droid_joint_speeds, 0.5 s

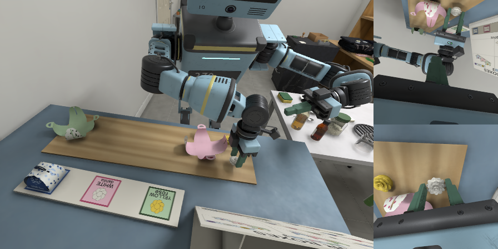R joints 123 9 -99 76 -84 83 -24, 552 -8 51, 1 0 -100, 100 1 1, 40. L joints 100 58 -63 104 139 -57 -60, 502 147 217, 0 -94 -34, 100 -1 1, 0. Torso joints 382. Base. Camera 923 -263 534, -75 14 -64, 12 99 7

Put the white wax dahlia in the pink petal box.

[0.26, 0.34, 0.10, 0.54, 0.19, 0.16, 0.19, 0.68, 0.00, 0.00, 0.00, 0.00, 0.00, 0.00, 0.00, 1.00, -0.001, 0.000, 0.000, 0.000]
